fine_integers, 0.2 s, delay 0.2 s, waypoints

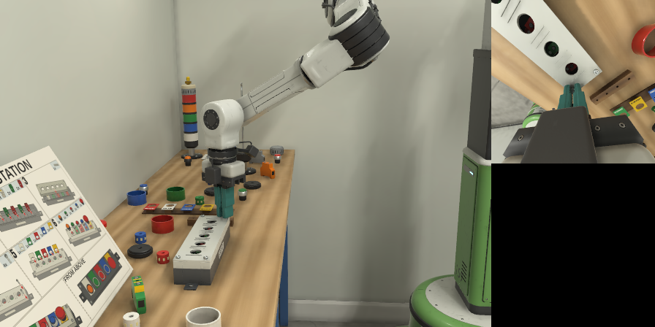R 628 303 65, 0 -1 -100, 84 -55 0, 7. Base. Camera 435 1451 459, 12 -97 -23, -99 -12 -3
62829,30303,6549,27593,14925,-57,730,0,0,0

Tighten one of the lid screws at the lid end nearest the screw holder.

62816,30357,6598,31298,2970,-38,1747,-2,66,-2
